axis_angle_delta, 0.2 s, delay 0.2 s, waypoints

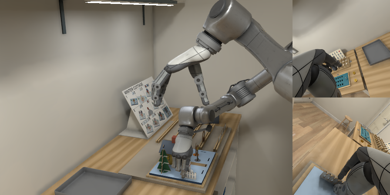R 585 -59 856, 0 1 -100, 33 95 1, 5, tips 16 35 134, 17 66 136, 7 47 80, -10 43 71. L 589 252 1248, 0 0 -100, -100 0 0, 104, tips 9 10 133, 25 -112 135, 6 -113 135, -11 -113 131. Base. Camera 574 996 1465, 14 -95 -27, -99 -13 -3

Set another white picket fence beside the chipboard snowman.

right position: 0.0 -0.2 2.2; rotation: 0.09 -0.16 -0.98 0.5; gripper: 0.5; thumb: -0.1 0.0 0.0; index: 0.0 0.0 0.0; middle: 0.0 0.0 0.0; ring: 0.0 0.0 -0.1
left position: 0.0 -0.1 0.0; rotation: 0.41 -0.86 -0.30 0.1
base: 0.0 0.0 0.0
